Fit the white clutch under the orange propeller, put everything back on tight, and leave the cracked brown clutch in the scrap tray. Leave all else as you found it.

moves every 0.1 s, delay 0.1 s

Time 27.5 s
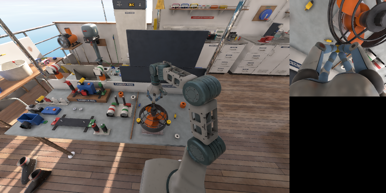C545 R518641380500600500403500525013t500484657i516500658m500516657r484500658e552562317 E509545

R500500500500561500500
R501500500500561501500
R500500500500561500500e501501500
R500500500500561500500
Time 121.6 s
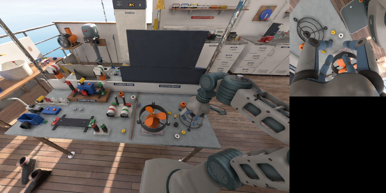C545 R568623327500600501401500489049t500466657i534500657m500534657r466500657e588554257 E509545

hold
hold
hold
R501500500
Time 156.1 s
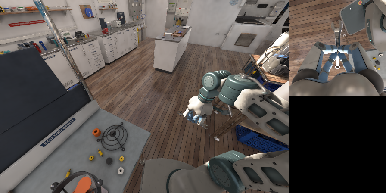C545 R568622326500600500401500485009t500486655i514500655m500514655r486500655e589554256 E509545

B499500585
B499500585
B500500586
B500500585
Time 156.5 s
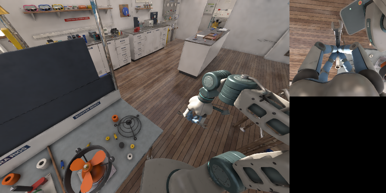C545 R568622326500600500401500485009t500486655i514500655m500514655r486500655e589554256 E509545

B499500583
R500499499 B499501582
B500501581
B500501578
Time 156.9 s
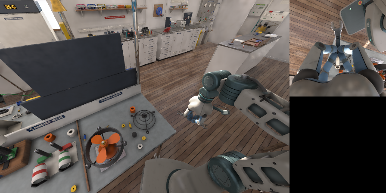C545 R568622326500600500401500485009t500486655i514500655m500514655r486500655e589554256 E509545

B499501575
B499501572
B500501570
B500501566
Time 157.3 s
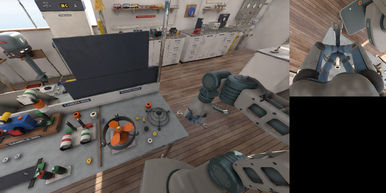C545 R568622326500600500401500485009t500486655i514500655m500514655r486500655e589554256 E509545

B499501561
B499501556
B499501553
B500501549
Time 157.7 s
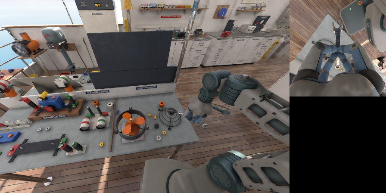C545 R568622326500600500401500485009t500486655i514500655m500514655r486500655e589554256 E509545

R501500500 B500501543
B499501537
B499501532
B500501528
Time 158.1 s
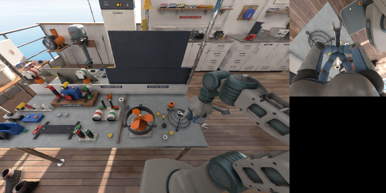C545 R569622325500600500401500485009t500486655i514500655m500514655r486500655e589553256 E509545

B500501522
B499501515
R501499499 B499501510
hold
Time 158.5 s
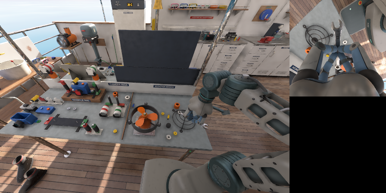C545 R569622325500600500401500485009t500486655i514500655m500514655r486500655e589553256 E509545

hold
R500500500
hold
hold
